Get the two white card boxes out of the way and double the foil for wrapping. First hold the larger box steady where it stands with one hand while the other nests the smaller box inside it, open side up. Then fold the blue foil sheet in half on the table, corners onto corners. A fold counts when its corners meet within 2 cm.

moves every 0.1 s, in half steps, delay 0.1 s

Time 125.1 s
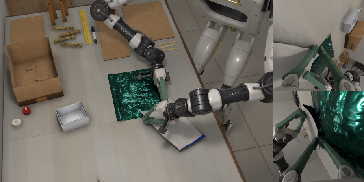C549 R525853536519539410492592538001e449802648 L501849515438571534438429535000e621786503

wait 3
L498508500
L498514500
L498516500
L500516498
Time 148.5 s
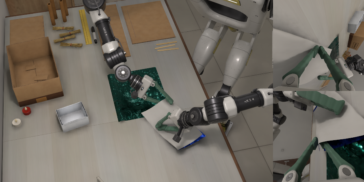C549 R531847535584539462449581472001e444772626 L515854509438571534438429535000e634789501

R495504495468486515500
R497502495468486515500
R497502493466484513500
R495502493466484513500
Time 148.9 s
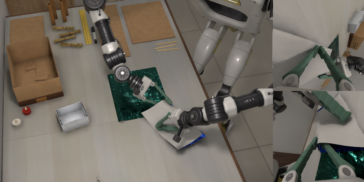C549 R530848533584539462446563445001e444771624 L515854509438571534438429535000e634789501

R495502495466484515500
R495500493466486515500
R497500493468486515500
R497500493468484515500e505486485
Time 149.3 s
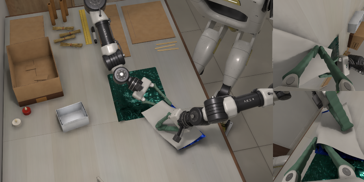C549 R529848532584539462447541425001e445770622 L515854509438571534438429535000e634789501

R495500493468484513500
R497500495480490508500
R500500500
hold
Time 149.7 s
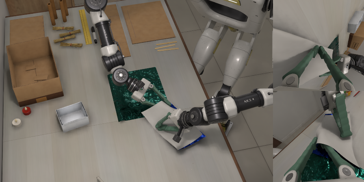C549 R528848530584539462452523415001e446768619 L515854509438571534438429535000e634789501

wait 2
R500500502488494506500
R500498502475488513500
R502496500468486513500e497500503
R504496501471486512500
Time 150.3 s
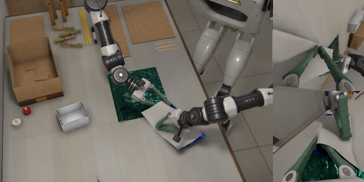C549 R528848531584539462454514412001e446767619 L515854509438571535438429535000e634789501

R503496503482492508500
hold
hold
R500498500498498500500
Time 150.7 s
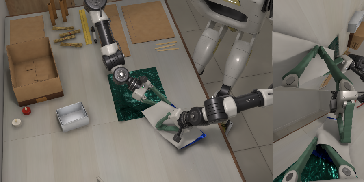C549 R528848531584539462459499409001e446767620 L515854509438571535438429535000e634789501

R500498500
hold
hold
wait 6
R500498500498498500514
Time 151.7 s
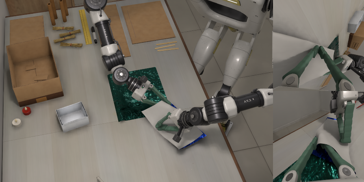C549 R528848531584539462459499409001e446767619 L515854509438571535438429535000e634789501

hold
R500498500500500500500
hold
R500500500500500500516
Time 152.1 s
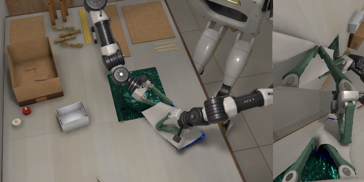C549 R529848531584539462460499409016e446767619 L515855509438571534438429535000e634789501

R503500505
R506500512500500500517
R507500516
R507502516
